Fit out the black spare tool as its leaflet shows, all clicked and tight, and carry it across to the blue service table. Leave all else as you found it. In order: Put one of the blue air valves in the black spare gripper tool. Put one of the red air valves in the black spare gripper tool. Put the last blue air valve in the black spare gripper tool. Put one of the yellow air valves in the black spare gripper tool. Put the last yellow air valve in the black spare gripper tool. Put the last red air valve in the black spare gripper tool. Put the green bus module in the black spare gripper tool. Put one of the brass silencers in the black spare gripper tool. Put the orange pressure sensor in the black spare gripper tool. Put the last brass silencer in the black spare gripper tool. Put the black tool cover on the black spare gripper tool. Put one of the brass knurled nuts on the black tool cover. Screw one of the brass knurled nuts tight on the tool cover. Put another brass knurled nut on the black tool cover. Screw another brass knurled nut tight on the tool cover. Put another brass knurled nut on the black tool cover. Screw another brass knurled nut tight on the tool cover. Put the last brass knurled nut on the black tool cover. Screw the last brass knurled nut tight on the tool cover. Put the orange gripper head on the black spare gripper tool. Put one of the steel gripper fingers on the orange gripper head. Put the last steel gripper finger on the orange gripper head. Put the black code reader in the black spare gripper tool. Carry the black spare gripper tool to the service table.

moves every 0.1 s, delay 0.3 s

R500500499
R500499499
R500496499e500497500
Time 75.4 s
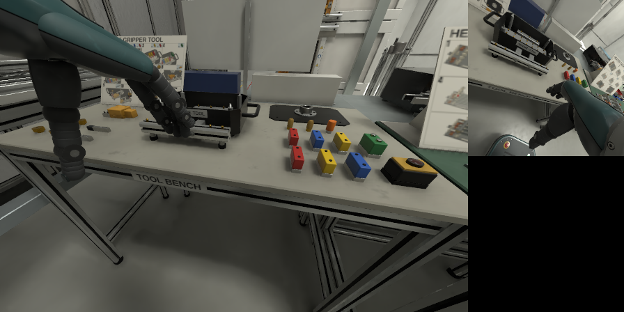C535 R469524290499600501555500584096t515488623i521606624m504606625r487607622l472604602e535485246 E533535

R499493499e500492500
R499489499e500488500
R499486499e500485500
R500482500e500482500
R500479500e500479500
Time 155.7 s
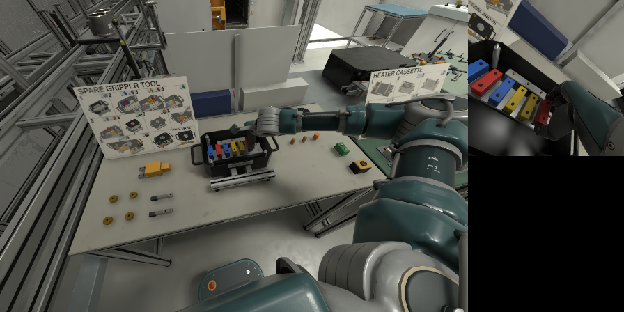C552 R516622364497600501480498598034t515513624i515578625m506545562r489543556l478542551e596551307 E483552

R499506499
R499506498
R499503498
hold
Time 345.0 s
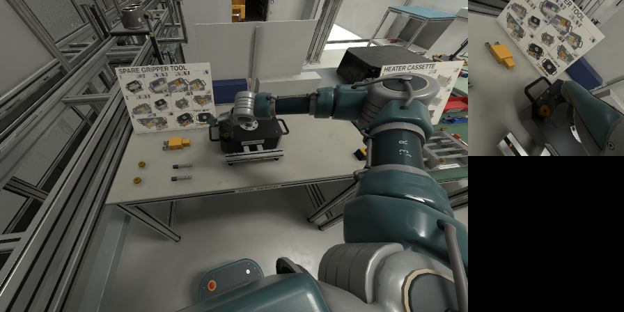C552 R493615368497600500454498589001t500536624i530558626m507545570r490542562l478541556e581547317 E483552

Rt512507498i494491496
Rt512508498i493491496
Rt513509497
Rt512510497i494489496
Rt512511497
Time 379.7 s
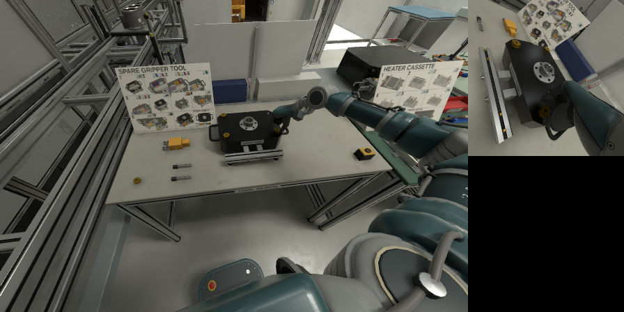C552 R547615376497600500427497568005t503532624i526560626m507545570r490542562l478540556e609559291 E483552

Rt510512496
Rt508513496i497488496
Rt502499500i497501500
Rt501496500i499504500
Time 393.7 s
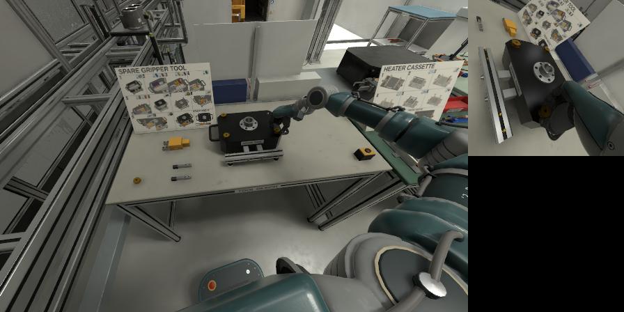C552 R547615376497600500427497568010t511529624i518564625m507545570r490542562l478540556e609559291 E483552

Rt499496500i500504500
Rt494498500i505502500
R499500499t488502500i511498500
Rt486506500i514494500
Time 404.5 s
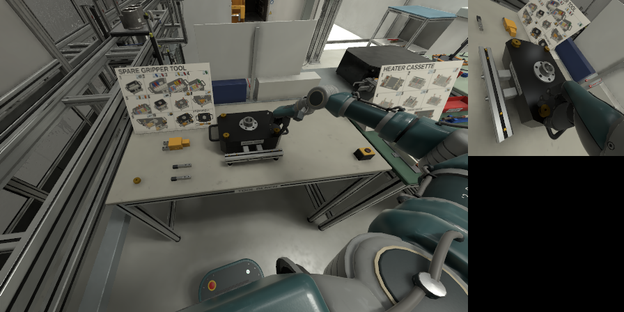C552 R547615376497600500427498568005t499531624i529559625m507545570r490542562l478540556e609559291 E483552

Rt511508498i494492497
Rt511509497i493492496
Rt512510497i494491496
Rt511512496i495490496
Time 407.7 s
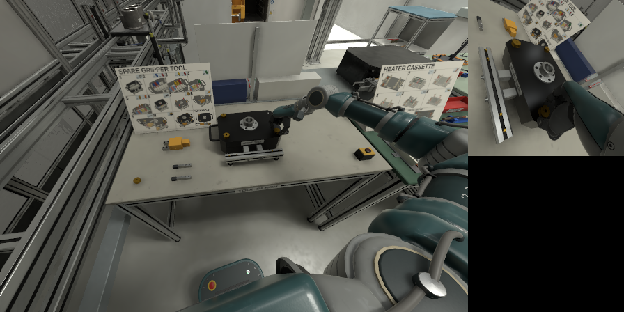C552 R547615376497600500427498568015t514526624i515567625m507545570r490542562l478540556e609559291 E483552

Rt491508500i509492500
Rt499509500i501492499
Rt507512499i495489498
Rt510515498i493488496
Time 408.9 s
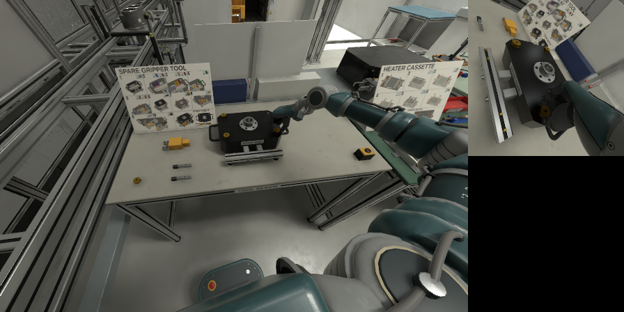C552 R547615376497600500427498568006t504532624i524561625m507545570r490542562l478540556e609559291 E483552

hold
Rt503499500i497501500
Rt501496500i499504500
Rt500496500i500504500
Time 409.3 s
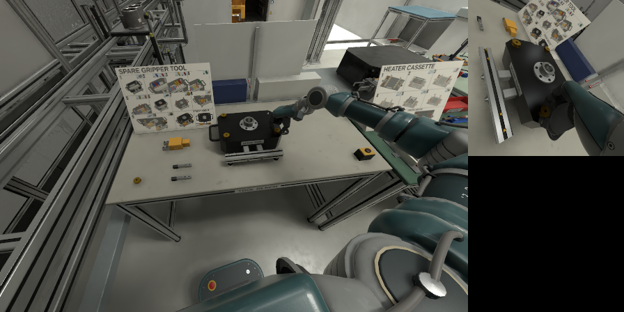C552 R547615376497600500427498568011t512529624i516564625m507545570r490542562l478540556e609559291 E483552

Rt496497500i505502500
Rt490501500i511499500
Rt486506500i514495500
Rt488508500i512493500
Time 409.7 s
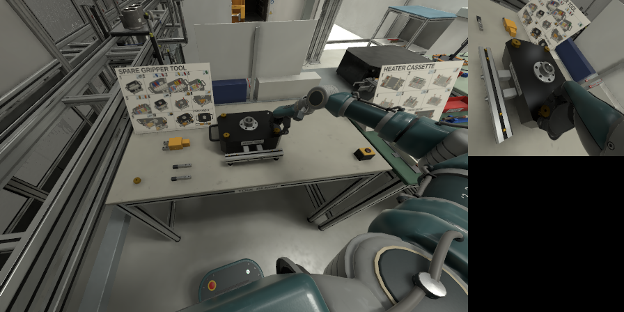C552 R547615376497600500427498568016t513525624i515568625m507545570r490542562l478540556e609559291 E483552

Rt495509499i504492499
Rt504511499i497490498
Rt510514499i493488497
R498500499t512511499
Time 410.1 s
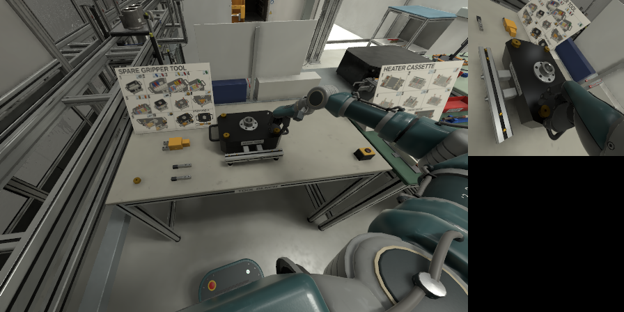C552 R547615376497600500427498568009t498530624i531562625m507545570r490542562l478540556e609559291 E483552

Rt511511499i494491497
Rt510508498i495492497
Rt511509498i494492497
Rt512509497i494492496
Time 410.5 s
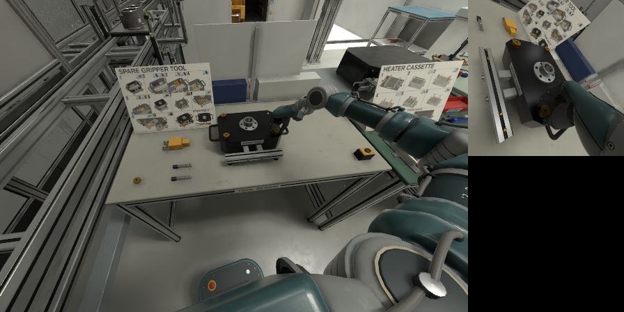C552 R547615376497600500427498568003t502533625i528558625m507545570r490542562l478540556e609559291 E483552

Rt512510497i494492496
Rt512511497i494491496
Rt511512496
Rt510513496i497489496
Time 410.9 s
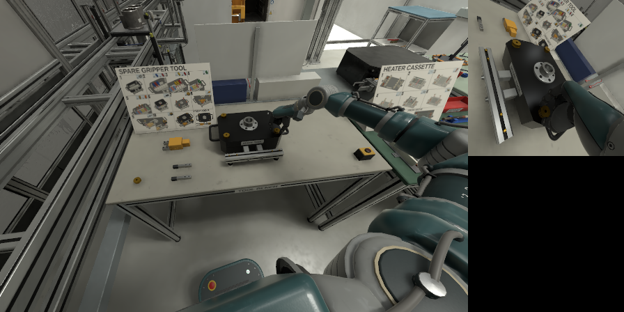C552 R547615376497600500427498568007t505530624i523561626m507545570r490542562l478540556e609559291 E483552

Rt504500500i497501500
Rt502497500i498503500
Rt501496500i499505500
Rt498497500i502503500
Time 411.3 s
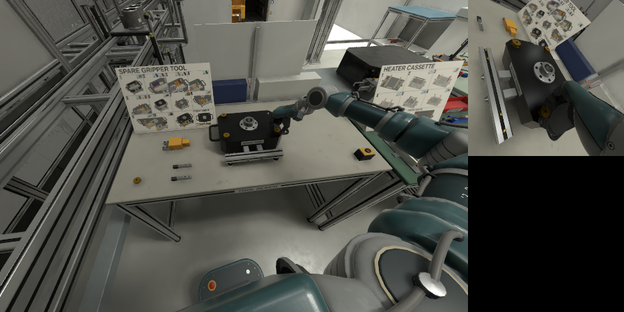C552 R547615376497600500427498568011t512529624i516564625m507545570r490542562l478540556e609559291 E483552

Rt493499500i508501500
Rt487504500i513497500
Rt486507500i513494500
Rt492508500i508493500
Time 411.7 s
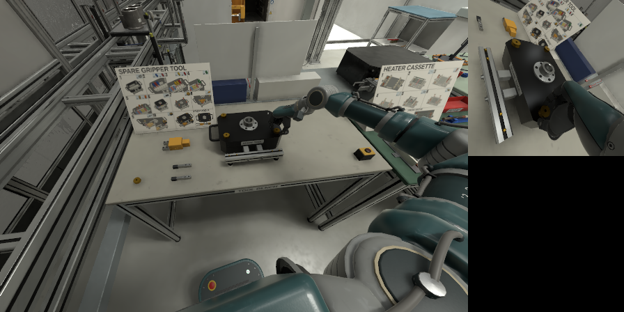C552 R547615376497600500427497568016t512525624i517567625m507545570r490542562l478540556e609559291 E483552

Rt501510499i500491499
Rt509513498i495488497
Rt511515498i493488496
Rt512511499i494491497
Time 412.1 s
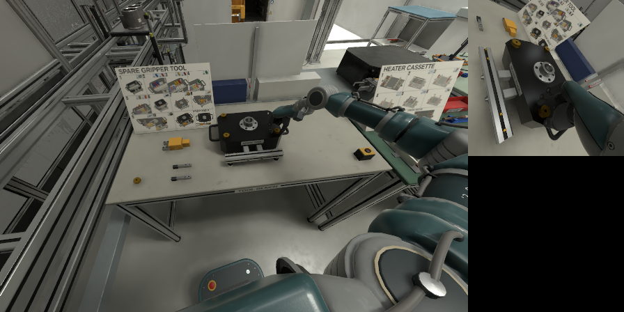C552 R547616376497600500427497568008t498530625i531561625m507545570r490542562l478540556e609559291 E483552

Rt511511499
Rt511511498i495492497
Rt510511497i494492497
Rt511512496i494492496
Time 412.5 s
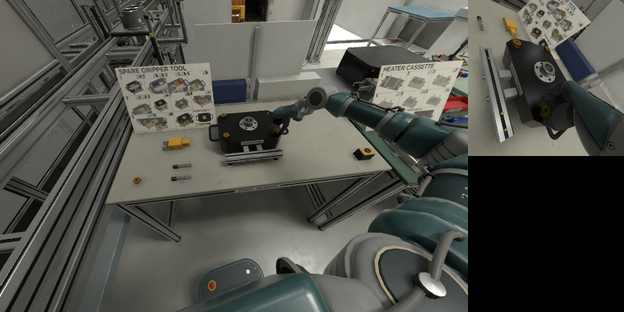C552 R547615376497600500427498568006t503531625i527558625m507545570r490542562l478540556e609559291 E483552

Rt511513496i494492496
Rt511514496i495491496
Ri495490497
Rt509515496
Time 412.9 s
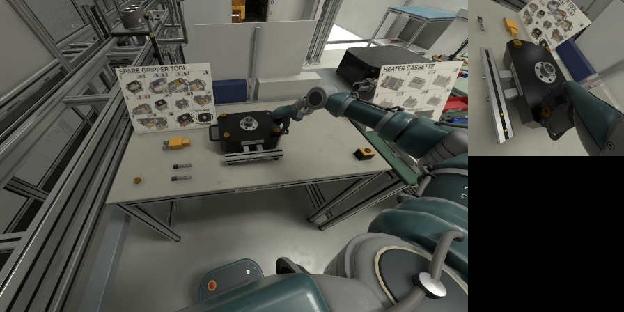C552 R547615376497600500427498568010t507528625i523561625m507545570r490542562l478540556e609559291 E483552

Rt502499499i497502500
Rt499496499i499505499
Rt498496499i501505499
Rt493498500i505503500
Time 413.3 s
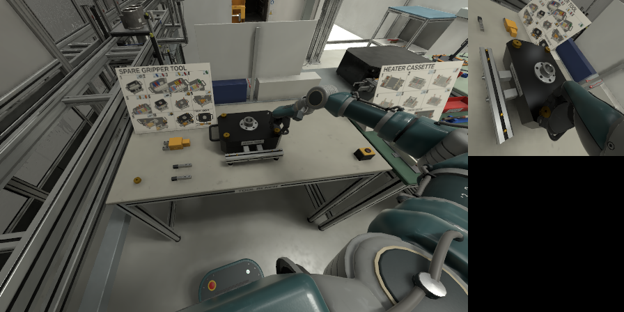C552 R547615376497600500426498568010t515529625i516564626m507545570r490542562l478540556e609559291 E483552

Rt488502500i511499500
Rt485506500i513494500
Rt489508500i510492500
Rt497509500i503492500
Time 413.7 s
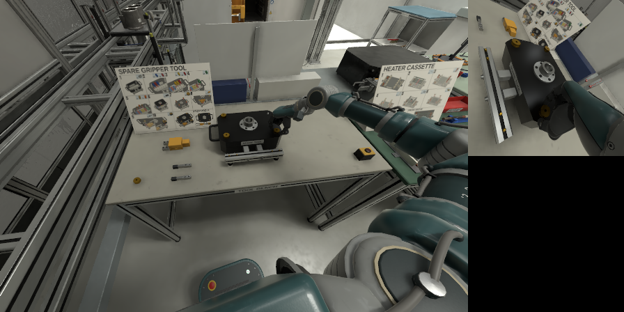C552 R547616376497600500427497568017t511525624i519568625m507545570r490542562l478540556e609559291 E483552

Rt506512499i497490498
Rt510515499i493488497
Rt512511499i494491497
Rt512511499
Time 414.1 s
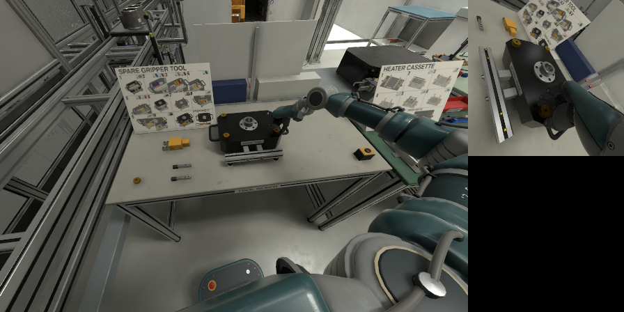C552 R547616376497600500427498568007t498530624i530559625m507545570r490542562l478540556e609559291 E483552

Rt511511498i495492497
Rt510512497i495492496
Rt510512496i494492496
Rt510512496i494492496
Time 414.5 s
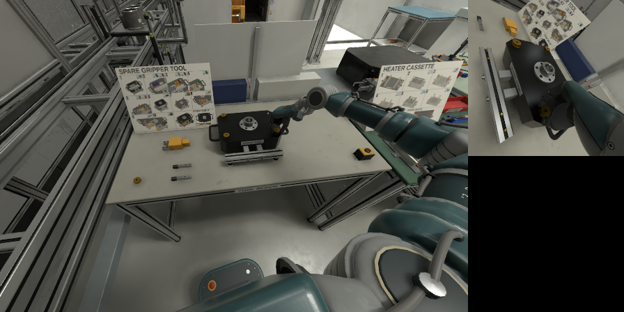C552 R547615376497600500427498568007t504530625i527559625m507545570r490542562l478540556e609559291 E483552

Rt510513496i494491497
Rt510514496i495490497
Rt509515496
Rt504501499i497502500
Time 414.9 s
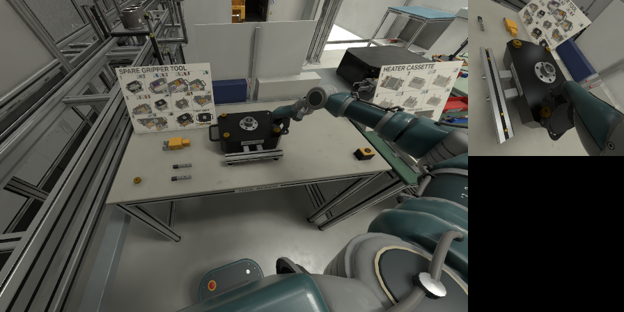C552 R547616376497600500427498568010t508528625i521562625m507545570r490542562l478540556e609559291 E483552

Rt501497499i499504499
Rt499496499i499505499
Rt496497500i503504500
Rt490500500i509500500
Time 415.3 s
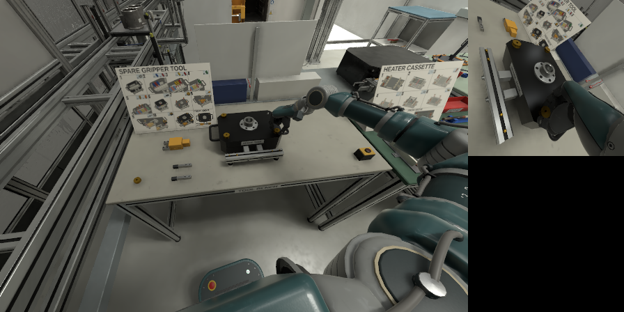C552 R547615376497600500427498568012t515527624i516564626m507545570r490542562l478540556e609559291 E483552

Rt486505500i513496500
Rt486508500i512493500
Rt493509500i506492500
Rt503510500i499491499
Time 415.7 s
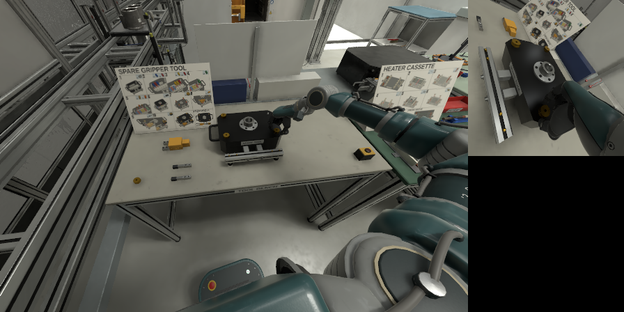C552 R547616376497600500427497568016t508525624i522568625m507545570r490542562l478540556e609559291 E483552

Rt509514499i494488497
Rt511515498i493488496
Rt512511499i495491497
Rt511511498i495492497
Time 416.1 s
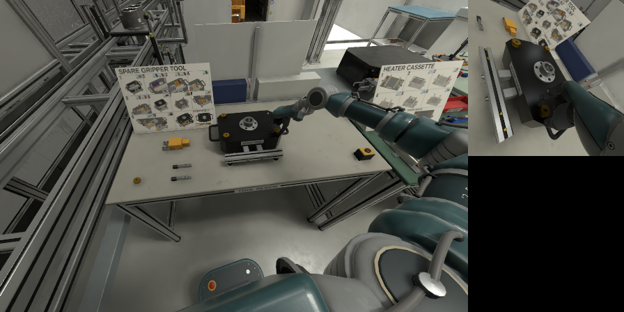C552 R547616376497600500427498568006t498531624i530558625m507545570r490542562l478540556e609559291 E483552

Rt511511498i495492497
Rt510511497i494493497
Rt511512496i494492496
Rt511513496i494492496
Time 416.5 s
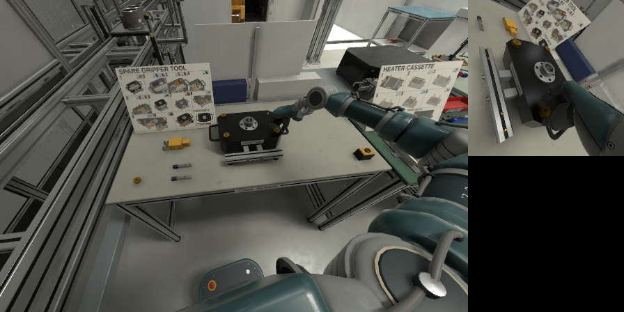C552 R547615376497600500427498568006t504530625i527558625m507545570r490542562l478540556e609559291 E483552

Rt510514495i494491496
Rt510514496
hold
Rt501498500i498503500
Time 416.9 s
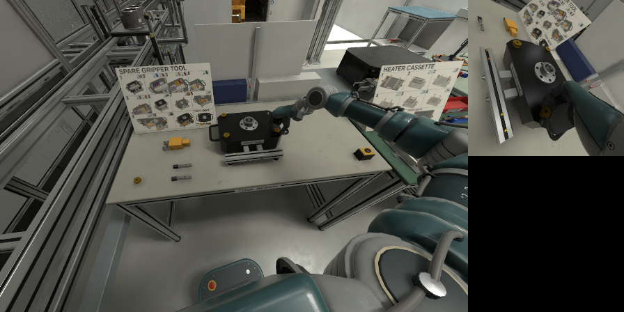C552 R547615376497600500427498568011t509528625i520562625m507545570r490542562l478540556e609559291 E483552

Rt499495499i499506500
Rt497496500i501505500
Rt492498500i507502500
Rt487503500i512498500
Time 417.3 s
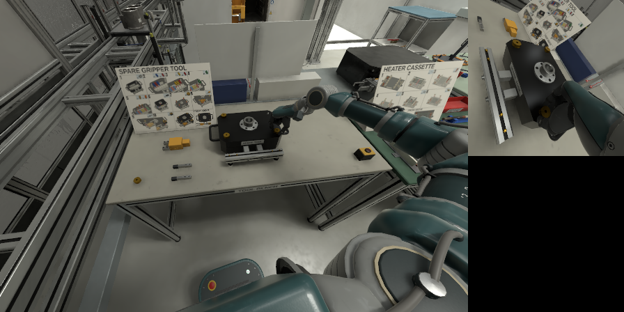C552 R547615376497600500427498568012t516528624i516565625m507545570r490542562l478540556e609559291 E483552

Rt485507500i513494500
Rt490508500i508492500
Rt499509500i501491500
Rt507512499i495489498
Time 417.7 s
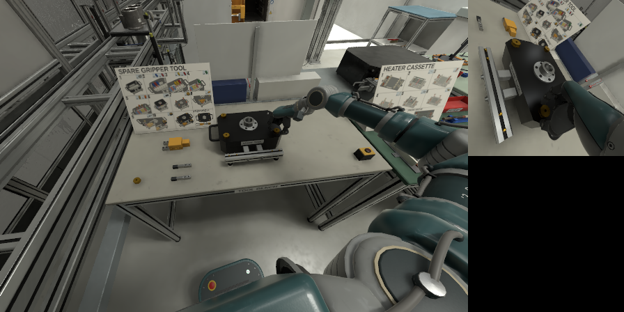C552 R547616376497600500427498568015t504526624i525567625m507545570r490542562l478540556e609559291 E483552

Rt511515498i493487496
Rt512511499i494491497
Rt512511499
Rt511511498i495492497
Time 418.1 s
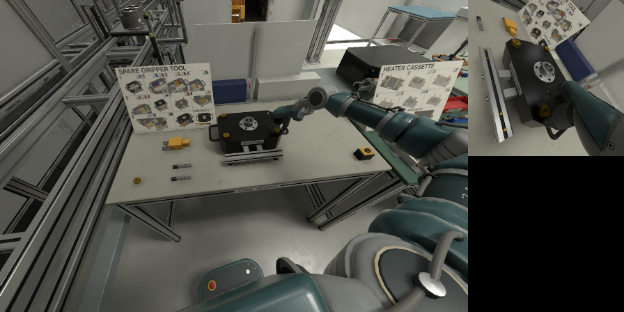C552 R547615376497600500427498568006t499531625i529559625m507545570r490542562l478540556e609559291 E483552

Rt510512497i495492496
Rt510512496i494492496
Rt510513496i494492496
Rt511513495i495491496
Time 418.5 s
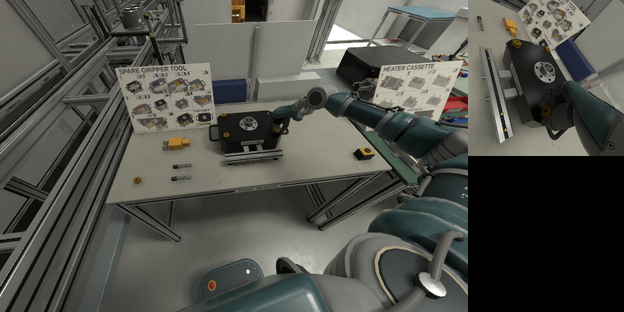C552 R547615376497600500427498568007t505530625i526559626m507545570r490542562l478540556e609559291 E483552

Ri496490497
Rt509515496i497489497
Rt502500500i496502500
Rt500497500i498505500
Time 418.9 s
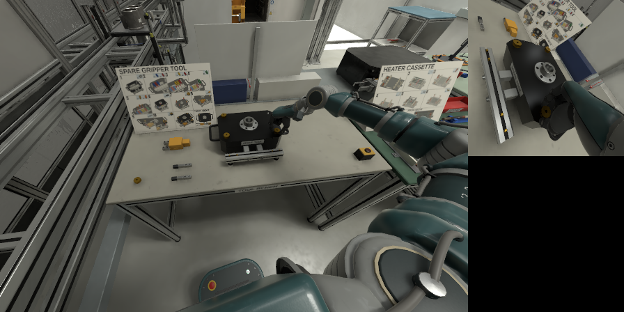C552 R547615376497600500426498568011t510527624i519563625m507545570r490542562l478540556e609559291 E483552

Rt499496500i500505500
Rt494497500i504503500
Rt489501500i510500500
Rt485506500i513496500
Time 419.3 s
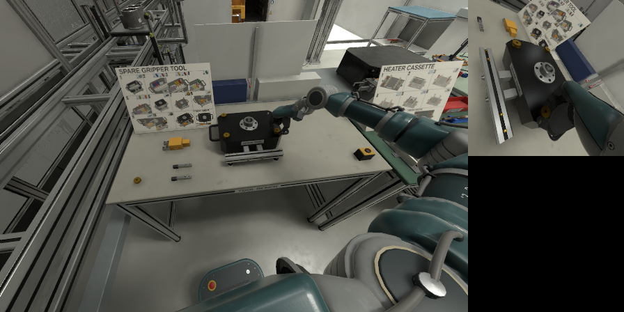C552 R547615376497600500427497568014t515527624i515566625m507545570r490542562l478540556e609559291 E483552

Rt487508500i512493500
Rt495509499i505492499
Rt505511499i498490498
Rt510514498i493488497
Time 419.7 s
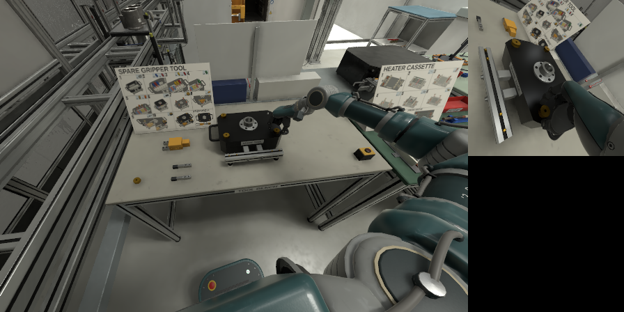C552 R547616376497600500427497568012t501528625i527565625m507545570r490542562l478540556e609559291 E483552

Rt513511499
hold
Rt511511498i495492497
Ri494492496
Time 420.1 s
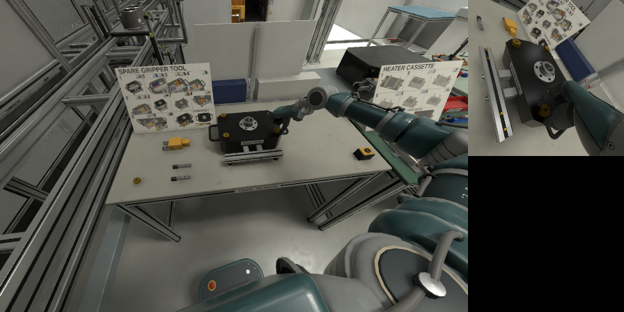C552 R547615376497600500427498568005t500531625i528558625m507545570r490542562l478540556e609559291 E483552

Rt510512497i494493496
Rt511512496i494492496
Rt511513496i494492497
Rt511514496i495491497
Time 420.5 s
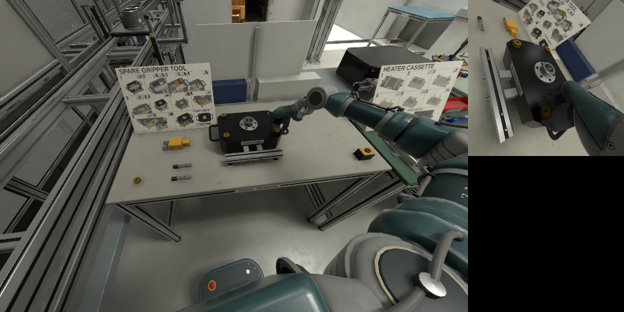C552 R547615376497600500427498568007t505530625i525559625m507545570r490542562l478540556e609559291 E483552

Rt510514496i496490497
Rt506514496
Rt503507498i499495498
Rt502499499i499503499
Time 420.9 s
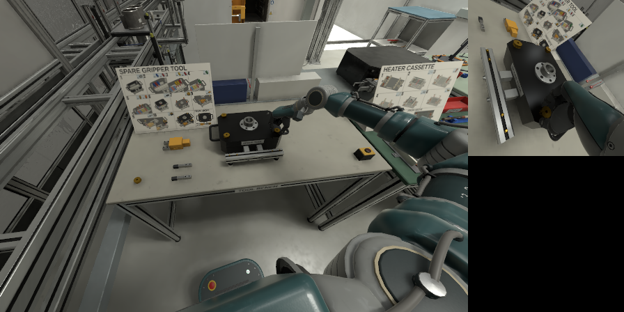C552 R547615376497600500426498568010t511528625i518562625m507545570r490542562l478540556e609559292 E483552

Rt502496500i499506500
hold
hold
R499500498500500500500
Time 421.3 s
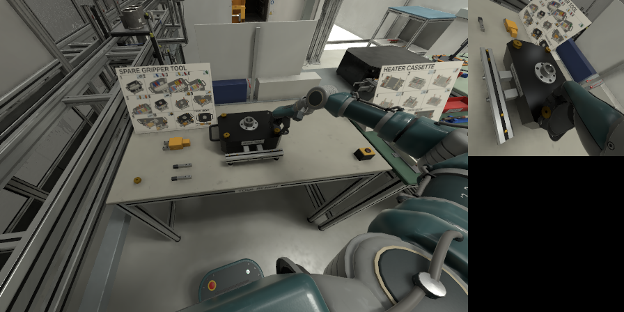C552 R547616376497600500426498568012t514528624i516565625m507545570r490542562l478540556e609559291 E483552

hold
Ri500501500
Rm500500502r500500502l500500501
Ri500502500r500498504l501499503
Rt500501500i499501500m500499504r500499503l501499503
R499500500t501505500i500497500
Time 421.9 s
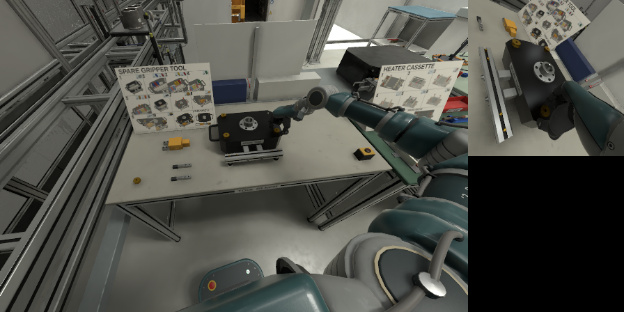C552 R547616376496600500427498568017t515524624i515568625m507545570r490542563l478540556e609559291 E483552

R499499501499501500500l500500501
Rt500504500
R499499500500502500500t500499500i500497500
Ri500497500
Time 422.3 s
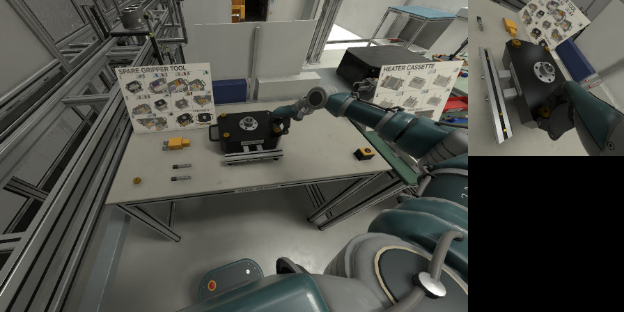C552 R547616376496600500427498568014t515526624i515567625m507544574r490540566l479539559e609559291 E483552

Ri500496500
R499499499500502500500t501512497i501492497m500500499r500500499
R499499498500504500500t503528491i504478491m500500497r500500497l501500498
R500499498500505500500t505541481i507466482
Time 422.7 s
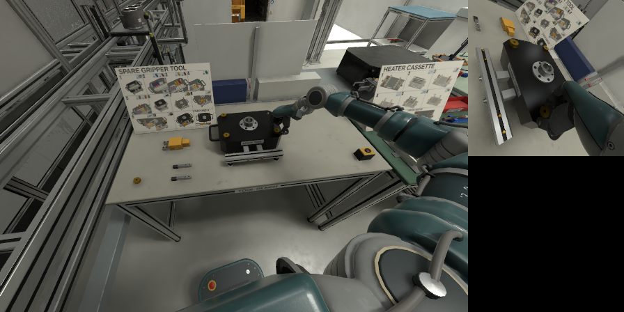C552 R547615376496600499428498570013t515526625i515564625m507544574r490540566l478539559e609559291 E483552

R499499499500505500500t505541481i507465481m500500497r500500497l501500497
R499499499500505499500i506464481m500500497r500500497
R499499499501505499500m500500497l501500498
R499499499501505500500i507465481m500500497r500500497l500500498
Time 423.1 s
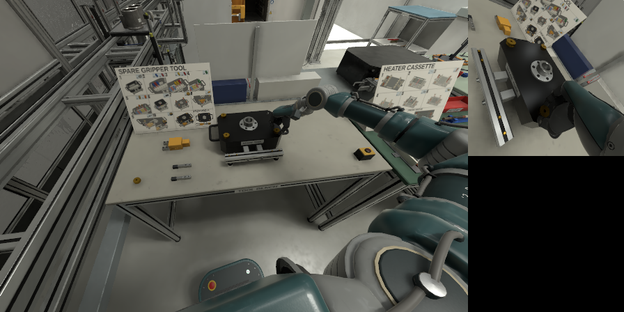C552 R547616376496600499432498573009t515529624i516563625m507544572r490540563l479539558e609559291 E483552

R499499499500505500500m500500497l500500498
R499499499500506500500
R499499499500506500500t508540481m500500497r500501497l500501498
R500499499500505500500
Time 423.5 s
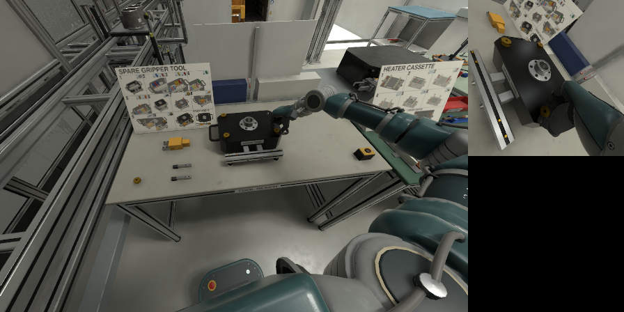C552 R547616376496600499437498578009t513529624i516562625m507544568r490540560l479539555e610559291 E483552

R500499499500505500500m500500497l500501498
R499499499500505500500
R499499499500505500500t510540480m500501498r500501499l500501499
R499499499500504500500
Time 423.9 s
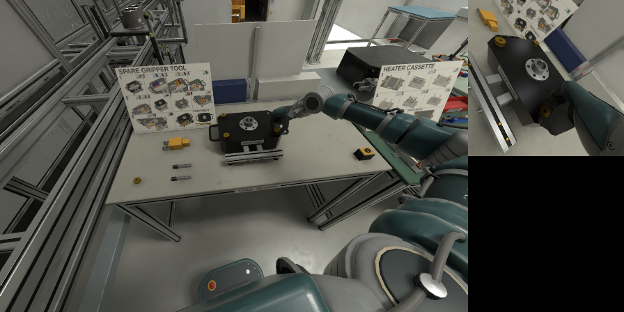C552 R547616376496600499443499582009t512529624i516562625m507544565r490541557l478540552e610559290 E483552

R499499499500503500500
R499499499500502500500t511540481r500502499
R499499499501502499500
R499499499501502499500
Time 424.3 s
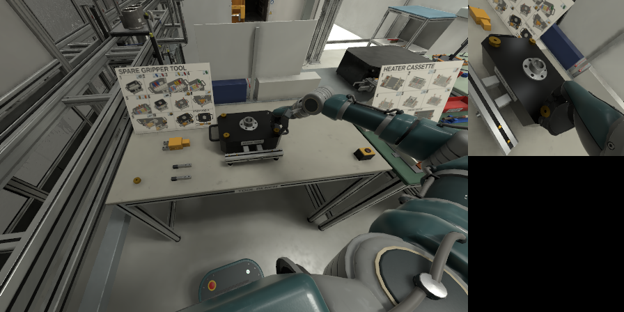C552 R547616376496600499448499585009t512529624i516563625m507545562r490542556l478541551e610559290 E483552

R499499499500502500500
R499499499500503500500
R498499499500504500500
R498499499500505500500
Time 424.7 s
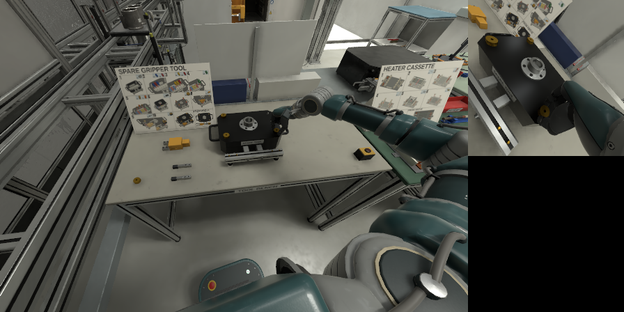C552 R547616376497600500450499587010t515529624i516562625m507545562r490543556l478541551e610559290 E483552

R498499499500505500500
R499499499500505500500
R499499499500505500500
R498499499500504500500
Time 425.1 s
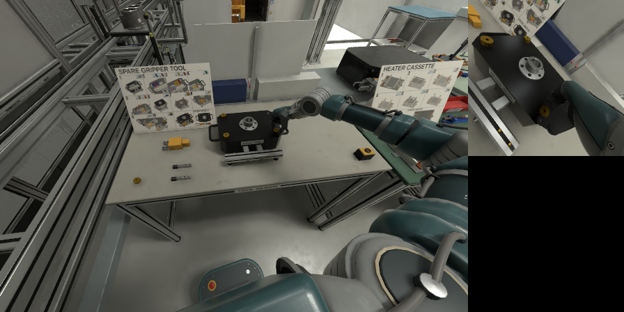C552 R547616376497600499455499589010t515529624i516562624m507545562r490543556l478541551e610559290 E483552

R498499498500503500500
R498499498500502500500
R499499499500502500500
R499499499500502500500
